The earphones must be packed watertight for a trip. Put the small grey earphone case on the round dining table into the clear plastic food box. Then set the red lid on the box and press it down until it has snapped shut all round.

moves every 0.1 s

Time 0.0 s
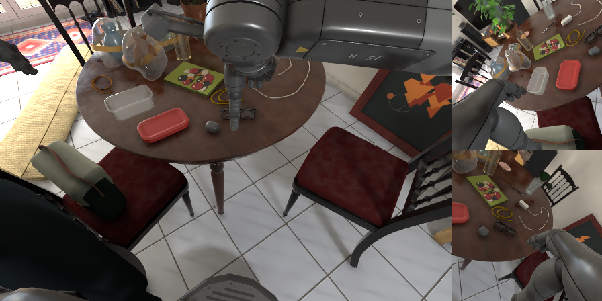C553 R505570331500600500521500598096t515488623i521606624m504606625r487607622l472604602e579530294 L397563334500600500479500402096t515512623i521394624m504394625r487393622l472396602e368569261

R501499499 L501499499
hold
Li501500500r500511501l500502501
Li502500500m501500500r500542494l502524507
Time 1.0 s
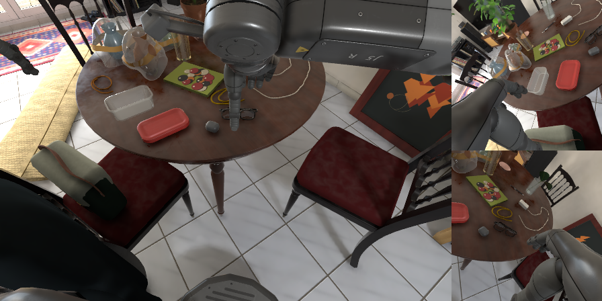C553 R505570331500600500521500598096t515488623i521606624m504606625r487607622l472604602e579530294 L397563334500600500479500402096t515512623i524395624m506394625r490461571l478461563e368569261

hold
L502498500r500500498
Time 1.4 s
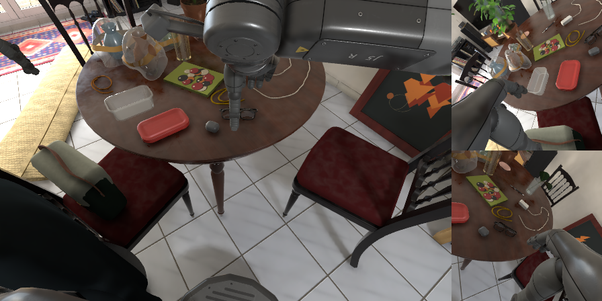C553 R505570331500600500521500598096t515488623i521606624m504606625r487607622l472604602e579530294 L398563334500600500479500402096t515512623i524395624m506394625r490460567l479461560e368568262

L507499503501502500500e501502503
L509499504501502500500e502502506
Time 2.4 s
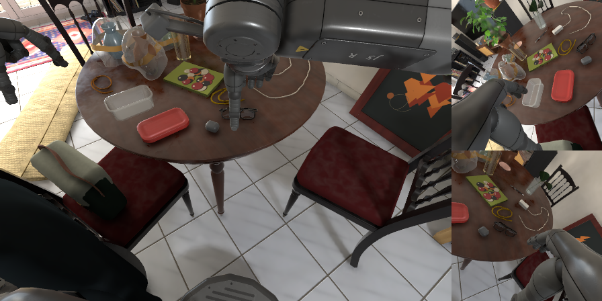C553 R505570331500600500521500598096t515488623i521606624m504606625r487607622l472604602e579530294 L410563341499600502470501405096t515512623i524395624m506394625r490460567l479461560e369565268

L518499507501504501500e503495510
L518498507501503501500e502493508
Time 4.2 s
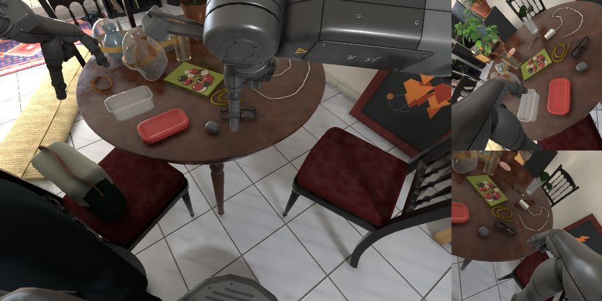C553 R505571331500600500521500598096t515488623i521606624m504606625r487607622l472604602e579530294 L425568349494600503464500407096t515512623i524395624m506394625r490460567l479461560e370550272

L499506499500498499500
L499506499500498499500
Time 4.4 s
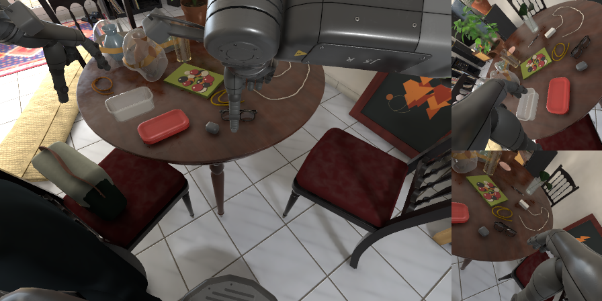C553 R505571331500600500521500598096t515488623i521606624m504606625r487607622l472604602e579530294 L425570349495600502466500406096t515512623i524395624m506394625r490460567l479461560e369550272

L500505499
L499505498499499499500
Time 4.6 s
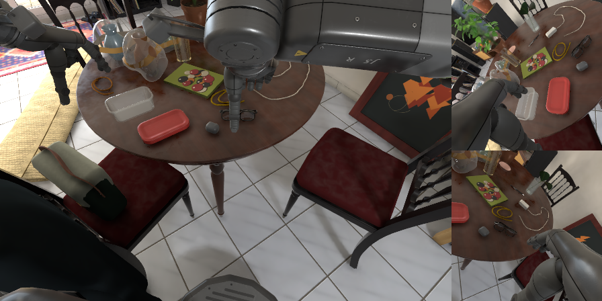C553 R505571331500600500521500598096t515488623i521606624m504606625r487607622l472604602e579530294 L424571349495600502466500406096t515512623i524395624m506394625r490460567l479461560e369550271

L499505498499498498500
L499505498
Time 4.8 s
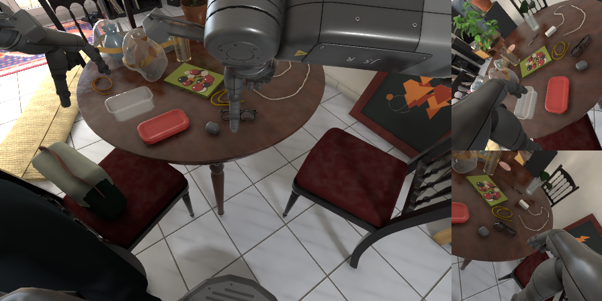C553 R505571331500600500521500598096t515488623i521606624m504606625r487607622l472604602e579530294 L424573349497600501468500405096t515512623i524395624m506394625r490460567l479461560e369550270

L500504498500499498500e498501496
L500504499500499499500e498501497
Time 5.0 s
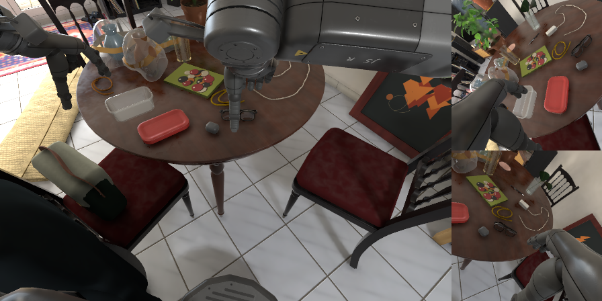C553 R505571331500600500521500598096t515488623i521606624m504606625r487607622l472604602e579530294 L424574349498600501468500405096t515512623i524395624m506394625r490460567l479461560e368550269

L500503499499499499500e498500497
L500502499499499499500e498499497
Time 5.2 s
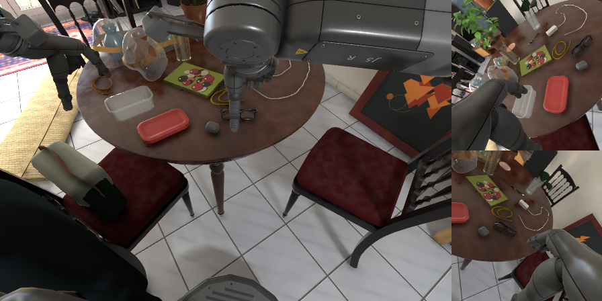C553 R505571331500600500521500598096t515488623i521606624m504606625r487607622l472604602e579530294 L424575349498600500469500405096t515512623i524395624m506394625r490460567l479461560e368550269

L501501499e498500497
L501501499500499499500e499501498
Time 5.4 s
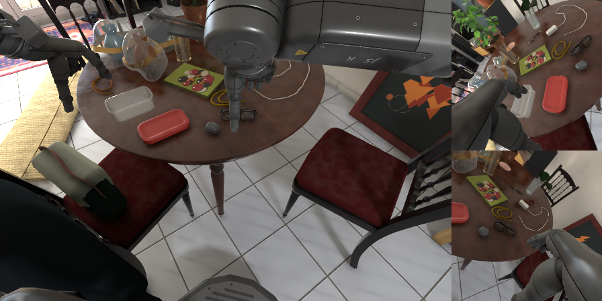C553 R505571331500600500521500598096t515488623i521606624m504606625r487607622l472604602e579530294 L424575349499600500470500405096t515512623i524395624m506394625r490460567l479461560e368550268

L501501499e499501498
Le499500498
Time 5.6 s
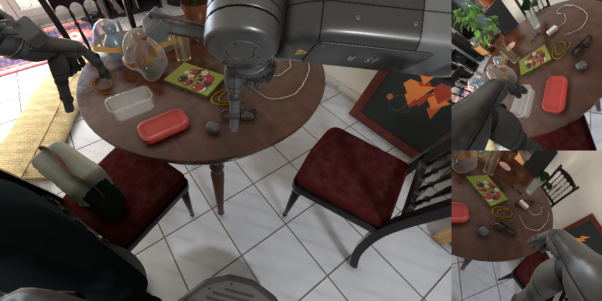C553 R505571331500600500521500598096t515488623i521606624m504606625r487607622l472604602e579530294 L424576349500600500470500405096t515512623i524395624m506394625r490460567l479461560e368550268

Le499500499
Le499500499
Le499500499
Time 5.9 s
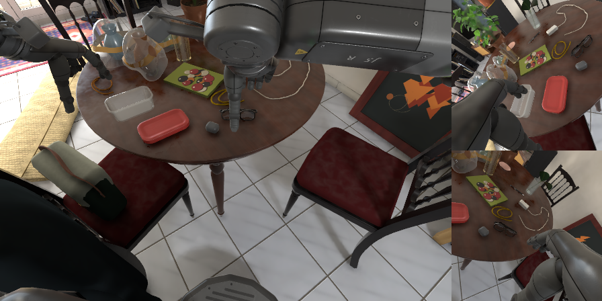C553 R505571331500600500521500598096t515488623i521606624m504606625r487607622l472604602e579530294 L424576349500600500470500405096t515512623i524395624m506394625r490460567l479461560e368550268

Le499500499
hold
hold
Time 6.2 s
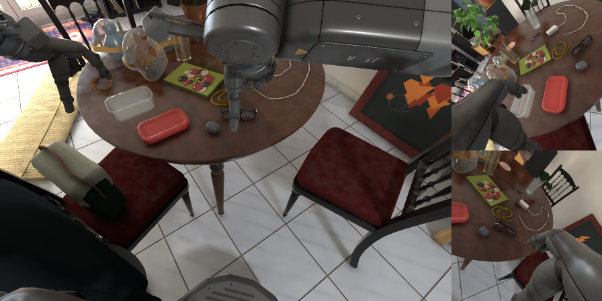C553 R505571331500600500521500598096t515488623i521606624m504606625r487607622l472604602e579530294 L424576349500600500470500405096t515512623i524395624m506394625r490460567l479461560e368550268

R517499495e515491492 L515504506501501501500t500497501i500506501m500503500
R533499492e530488485 L531511514502503503500t500491501i500512501m500509500
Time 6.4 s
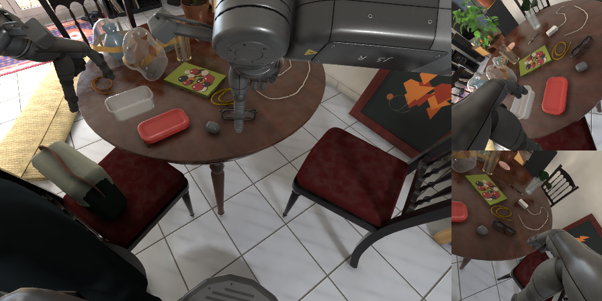C553 R510571330500600500521500598096t515488623i521606624m504606625r487607622l472604602e581529293 L427577350499600501469500405096t515511623i524398625m506395625r490460567l479461560e369550269

R540499491e534492483 L545517520502504505500t500488501i500514501m500512500
R534499493e527500487 L549518523502504505500t500488500i500512500m500512500
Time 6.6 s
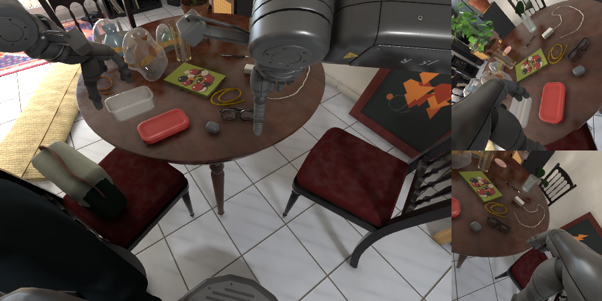C553 R517571328500600500522500598096t515488623i521606624m504606625r487607622l472604602e588527289 L436581355496600502466500406081t515502624i524408626m506404625r490460567l479461560e372551278

R519500495 L545518522502503504500t500489500i500504500m500512500
L537516518502503504500t500494500i500504500m500505500
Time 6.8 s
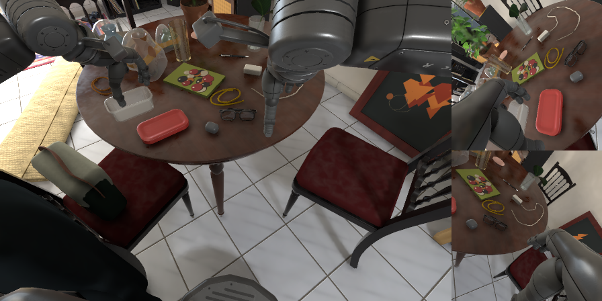C553 R520571328500600500521500598096t515488623i521606624m504606625r487607622l472604602e592528287 L444585360493600503464500407070t515496624i524411626m506411625r490460567l479461560e376553287

R500499498 L521509510t500495500m500505500
L509502502t500493500i500503500m500502500r500500499
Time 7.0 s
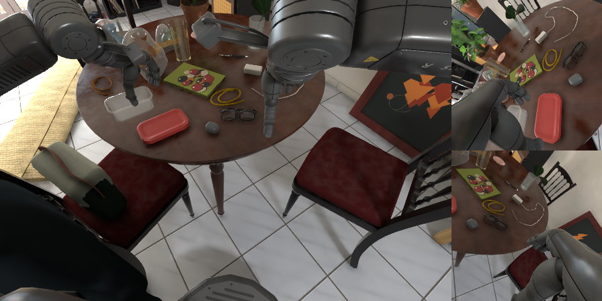C553 R520571328500600500521500598096t515488623i521606624m504606625r487607622l472604602e592528287 L448587361491600504463500407066t515493624i524413626m506412625r490460567l479461560e380554291

R501498498 L501498498501500500500t500498500i500501500
L501498498t500495500i500502500m500503500
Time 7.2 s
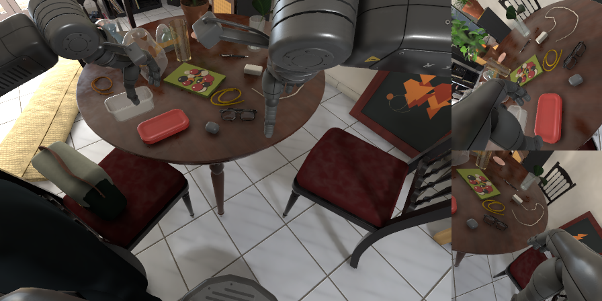C553 R520571328500600500521500598096t515488623i521606624m504606625r487607622l472604602e593528287 L448586361491600504463501407062t515490624i524414626m506414625r490460566l479461560e381554292

L501499499t500502500i500500499m501500500
Li500500499
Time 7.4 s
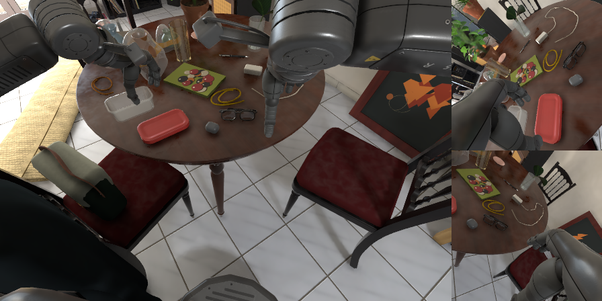C553 R520571328500600500521500598096t515488623i521606624m504606625r487607622l472604602e593528287 L448587361491600504463501407061t515490624i524415625m506414625r490460566l479461560e380554292

L501499499i500499500
R501499499 L502498498
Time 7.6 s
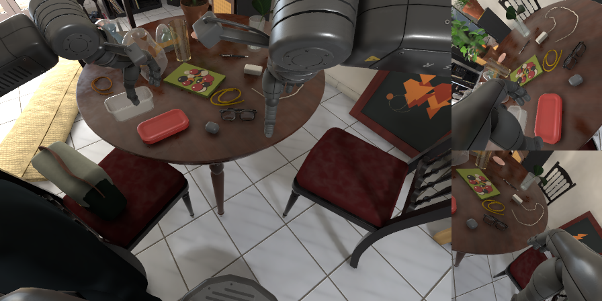C553 R520571328500600500521500598096t515488623i521606624m504606625r487607622l472604602e593528287 L448587361491600504463501407063t515492624i524414625m507414625r490460566l479461560e380554292

hold
R502498498
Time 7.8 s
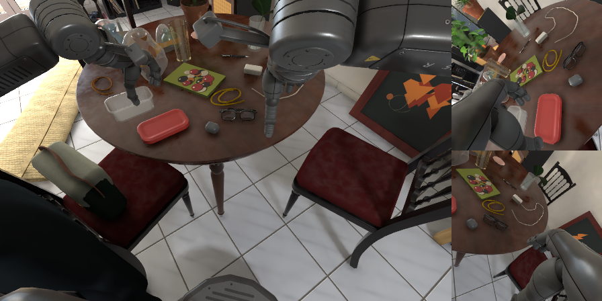C553 R520571328500600500521500598096t515488623i521606624m504606625r487607622l472604602e593528287 L449586361491600504463501407063t515492624i524414625m507414625r490460566l479461560e381554292

hold
hold
L502499500
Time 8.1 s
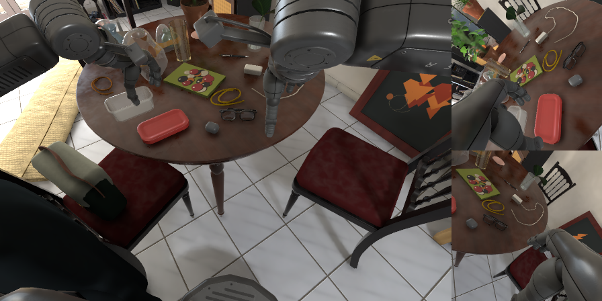C553 R520571328500600500521500598096t515488623i521606624m504606625r487607622l472604602e593528287 L449586361491600504463501407063t515492624i524414625m507414625r490460566l479461560e381554292

L507504503
L518511509499501499500e510500513
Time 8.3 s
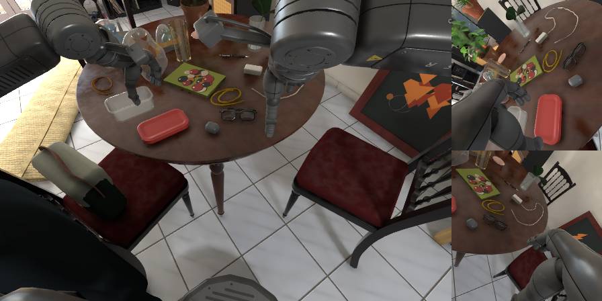C553 R520571328500600500521500598096t515488623i521606624m504606625r487607622l472604602e593528287 L450587362491600504463501407063t515492624i524414625m507414625r490460566l479461560e381555293

L530520515498502499500e520498523
L541527520498502500500e528497530
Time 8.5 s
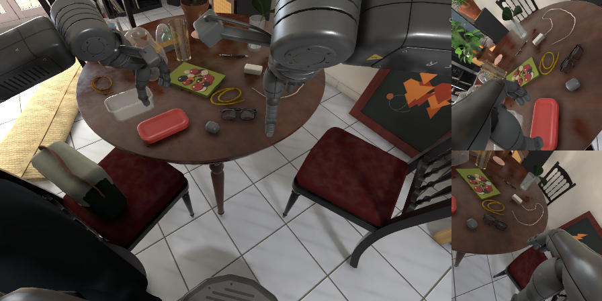C553 R520570328500600500521500598096t515488623i521606624m504606625r487607622l472604602e593527287 L455591365492600503462500407063t515492624i524414625m507414625r490460566l479461560e385554297

L547532521500502502500e536496534
L549535520501503504500e540494534
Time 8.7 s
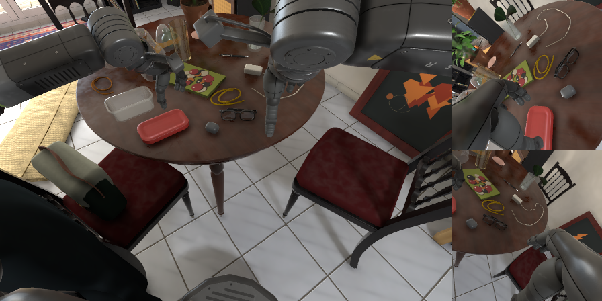C553 R520571328500600500521500598096t515488623i521606624m504606625r487607622l472604602e593528287 L464598369491600502461498408063t515492624i524414625m507414625r490460566l479461560e392554304

L548535520502504505500e543491532
L542532518504504506500e544489528
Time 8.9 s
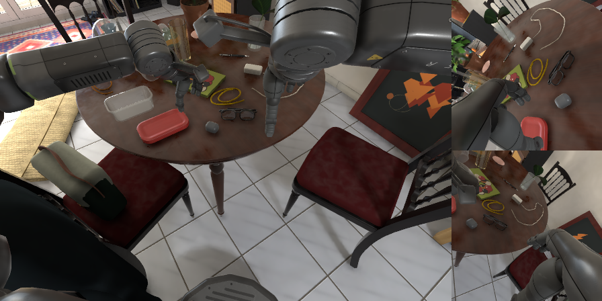C553 R520570327500600500521500598096t515488623i521606624m504606625r487607622l472604602e593527287 L474605373488599503458497409063t515492624i524414625m507414625r490460566l479461560e401552311

L535526516506504507500e542489523
L527519513506503506500e535491517
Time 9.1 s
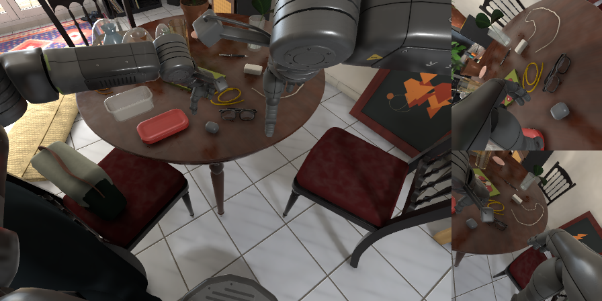C553 R520570327500600500521500598096t515488623i521606624m504606625r487607622l472604602e592527287 L481611377483598507456498410063t515492624i524414625m507414625r490460566l479461560e409549316

L518511509504502504500e525494511
R500499499 L510505505503501503500e515496506
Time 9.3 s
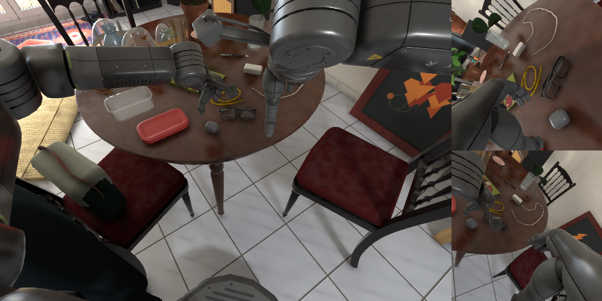C553 R520570327500600500521500598096t515488623i521606624m504606625r487607622l472604602e592527287 L485614380479597510454499411063t515492624i524414625m507414625r490460566l479461560e415548318

Le506497502
hold
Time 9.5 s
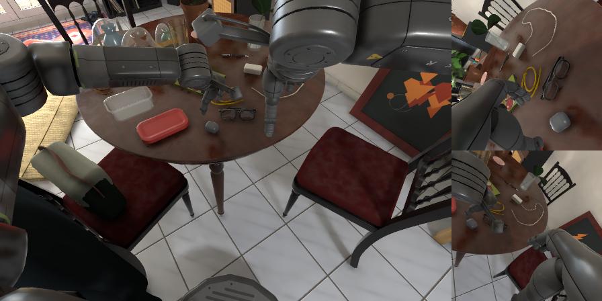C553 R520570327500600500521500598096t515488623i521606624m504606625r487607622l472604602e592527287 L486615380478597511454500411063t515492624i524414625m507414625r490460566l479461560e416547319

L500499499
hold
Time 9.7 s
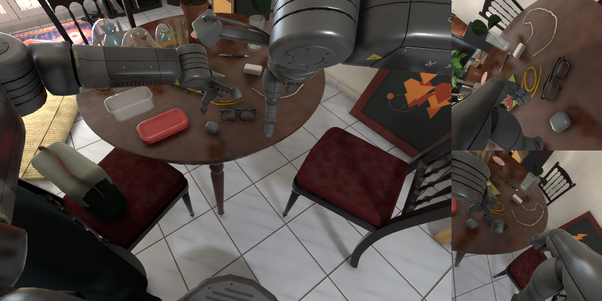C553 R520570327500600500521500598096t515488623i521606624m504606625r487607622l472604602e592527287 L486615380478597511454500411063t515492624i524414625m507414625r490460566l479461560e416547319

hold
hold
L500498499
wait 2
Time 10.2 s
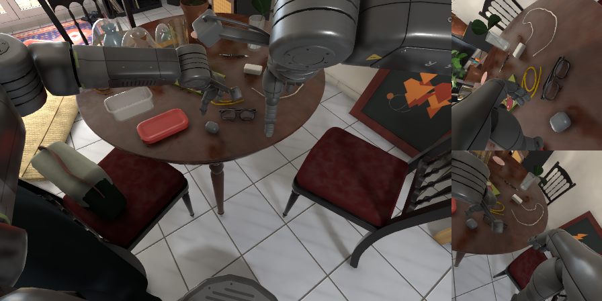C553 R520570327500600500521500598096t515488623i521606624m504606625r487607622l472604602e592527287 L486615381478597511454500411063t515492624i524414625m507414625r490460566l479461560e416547319

hold
L500511498t500496500i500504500m500504500
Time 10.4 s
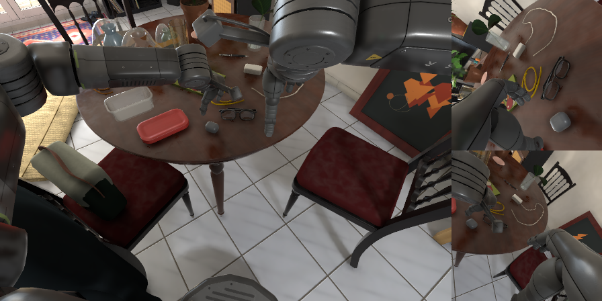C553 R520570327500600500521500598096t515488623i521606624m504606625r487607622l472604602e592527287 L486615381478597511454500411063t515492624i524414625m507414625r490460566l479461560e416547319

L500525498500501500500t500495500i500505500m500505500
L500537498t500499500i500501500m500501500
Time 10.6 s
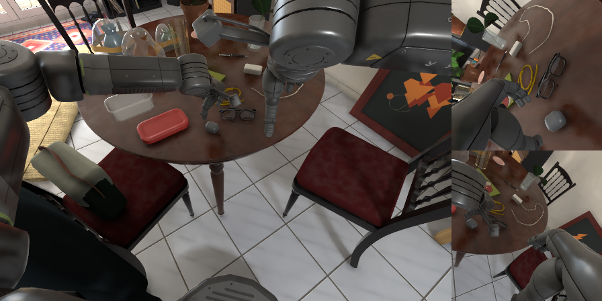C553 R520570327500600500521500598096t515488623i521606624m504606625r487607622l472604602e592527287 L485621380478597511453500411056t515489624i524418625m507417625r490460566l479461560e417550319

L500538499t500492500i500503500m500503500r500500499l500500499
L501536498t500499500i500502500r499500500l500499500e507518502
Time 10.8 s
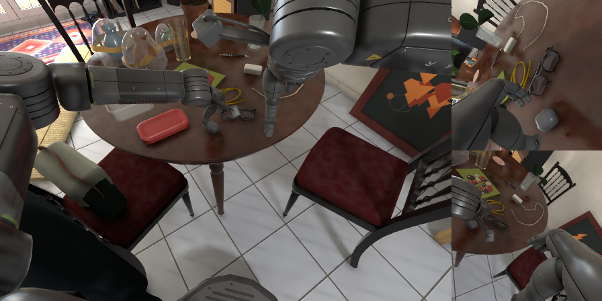C553 R520570327500600500521500598096t515488623i521606624m504606625r487607622l472604602e592527287 L485630380478597511453499412053t515486624i524418625m507418625r490460565l479461559e418554319

L501529498t500494500i500504500m500504500e506514501
L500521499t500502500i500501500m500501500r500500501l500500501e505511501
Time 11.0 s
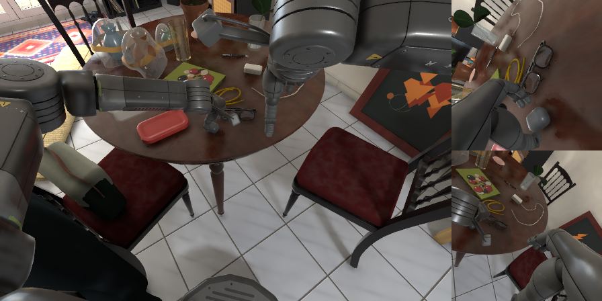C553 R520570327500600500521500598096t515488623i521606624m504606625r487607622l472604602e592527287 L485636380478597511453500412050t515485624i524420625m507420625r490460566l479460559e419557319

L500515499
L501507499i500499500
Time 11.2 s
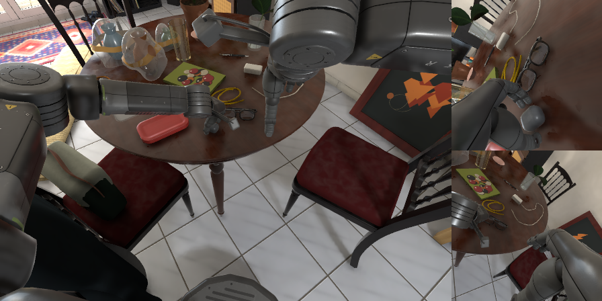C553 R520570327500600500521500598096t515488623i521606624m504606625r487607622l472604602e592527287 L485638380478597511453500412052t515486624i524420625m507420625r490460566l479461560e420559320

L501501499
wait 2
Lt500494500i500506500m500506500
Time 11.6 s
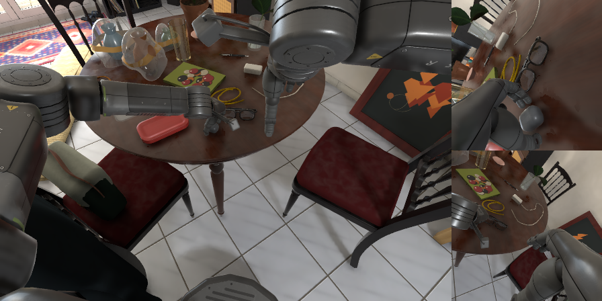C553 R520570327500600500521500598096t515488623i521606624m504606625r487607622l472604602e592527287 L485639380478597511453500412053t515487624i524419625m507420625r490460566l479461560e420559320

Lt500489500i500511500m500511500
Lt500488500i500512500m500512500
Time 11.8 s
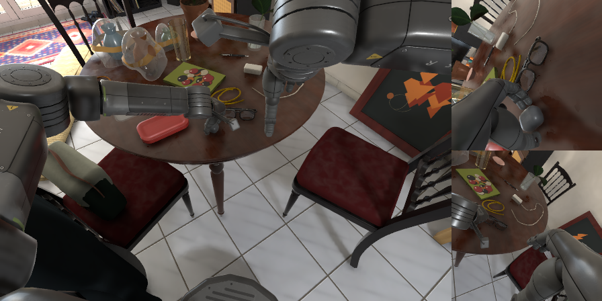C553 R520570327500600500521500598096t515488623i521606624m504606625r487607622l472604602e592527287 L485639380478597511453500412043t515482625i524425626m507425625r490460566l479461560e420559320

Lt500489500i500512500m500512500
Lt500490500i500512500m500511500
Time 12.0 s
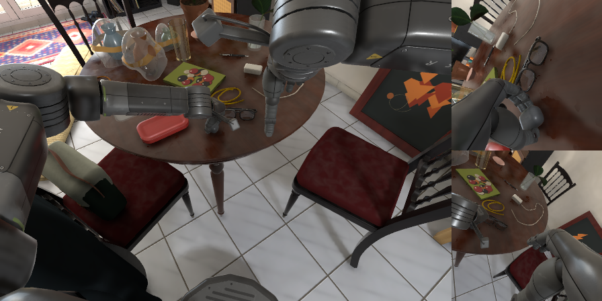C553 R520570327500600500521500598096t515488623i521606624m504606625r487607622l472604602e592527287 L485639380478597511453500412032t515478625i524431626m507431626r490460566l479461560e420559320

Lt500496499i499501499m499501499r500500499l500500499
Lt501489497i499502498m499502497r500500497l501500497
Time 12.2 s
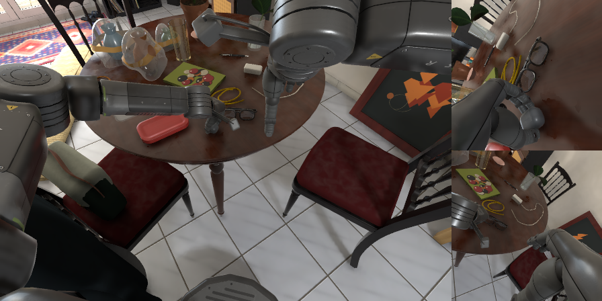C553 R520570327500600500521500598096t515488623i521606624m504606625r487607622l472604602e592527287 L486638380478597511453500412031t515479626i524433626m507433627r490460566l479461560e420559320

Lt502483495i499503497m499504496
Lt502486496i499506498r500500497
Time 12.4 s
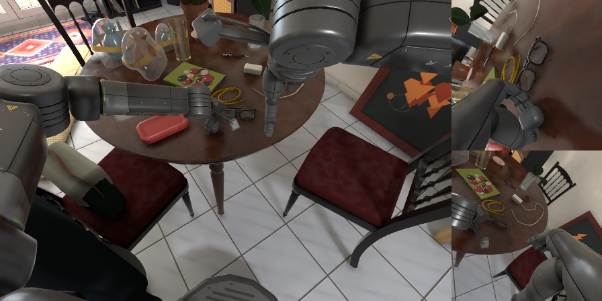C553 R520570327500600500521500598096t515488623i521606624m504606625r487607622l472604602e592527287 L485639380478597511453500412031t515476624i524431625m506431625r490460564l479461558e420559320

Lt501486497i499509499m500509498r500500497l501500497
L500490499r500500497
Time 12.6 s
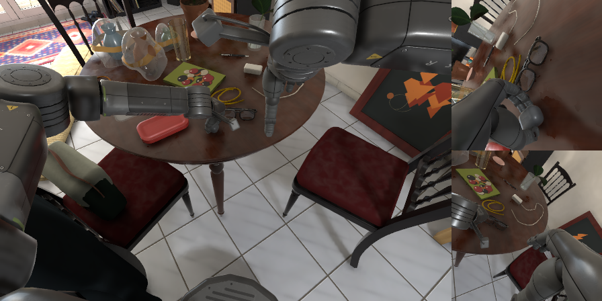C553 R520570327500600500521500598096t515488623i521606624m504606625r487607622l472604602e592527287 L485639380478597511453500412030t515476624i524431625m506431625r490460563l479461557e420559320

L500475499i499509498r500500497
L499460500t501485497i499508498m500507498r500500497l500500498
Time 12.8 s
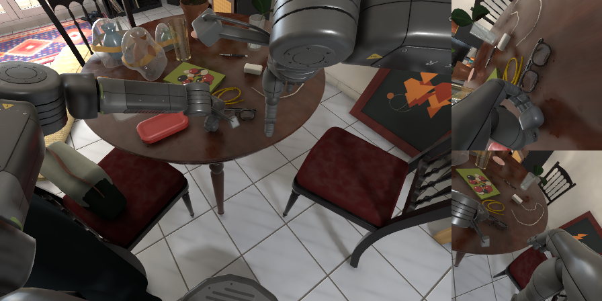C553 R520570327500600500521500598096t515488623i521606624m504606625r487607622l472604602e592527287 L485635380478597511453500412030t515477624i524432626m506432625r490460561l479461555e419557319

L496452500e490474497
L485454504r500499497l500500498e483474493
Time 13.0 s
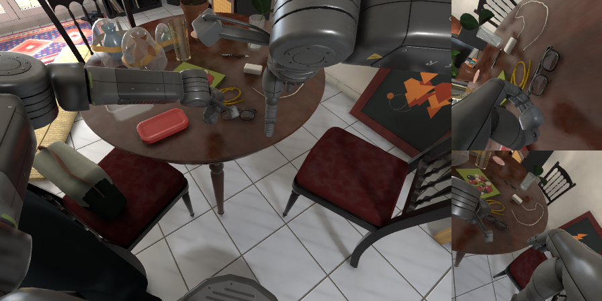C553 R520570327500600500521500598096t515488623i521606624m504606625r487607622l472604602e592527287 L485625380478597511453500412030t515477624i524432625m507432625r490460559l479461554e416553319

L471463509500501500500e477480490
L458479512e472491487
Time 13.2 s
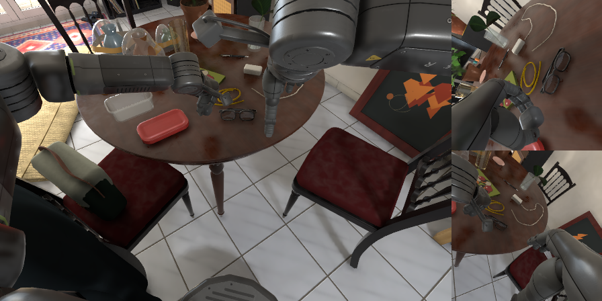C553 R520570328500600500521500598096t515488623i521606624m504606625r487607622l472604602e592527287 L479618382479597512453500412030t515477624i524432625m507432625r491460558l479461553e412548317

L451490515500502500500r499499499l500499499e472496486
L448496516
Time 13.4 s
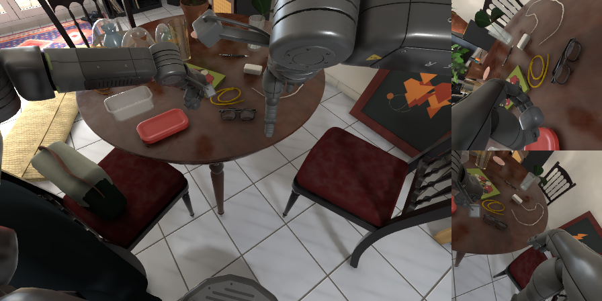C553 R520570327500600500521500598096t515488623i521606624m504606625r487607622l472604602e592527287 L469615385479597512452500412030t515477624i524432625m507432625r490459557l479461552e406547314

L449498516500502500500
L449499515r500498499l500499499
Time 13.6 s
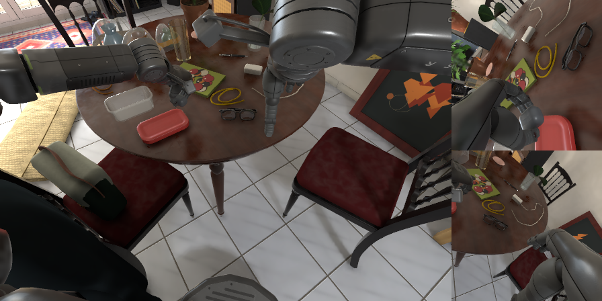C553 R520570327500600500521500598096t515488623i521606624m504606625r487607622l472604602e593527287 L459615389479597512451500413030t515477624i524432625m507432625r490459557l479460552e401548311

L449499516500501500500
L449498516500501500500e485501489
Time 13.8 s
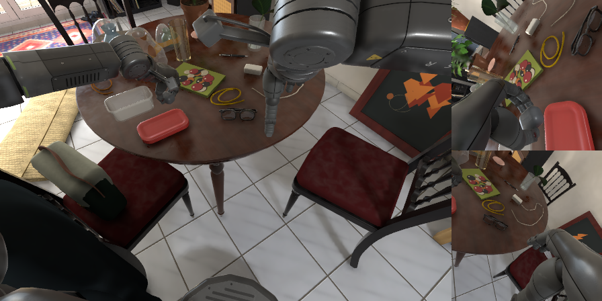C553 R520570327500600500521500598096t515488623i521606624m504606625r487607622l472604602e593527287 L448615392479597512450500413030t515477624i524432625m507432625r490458556l478459551e396549308

L449498516500502500500e488502491
L449498515e490503492
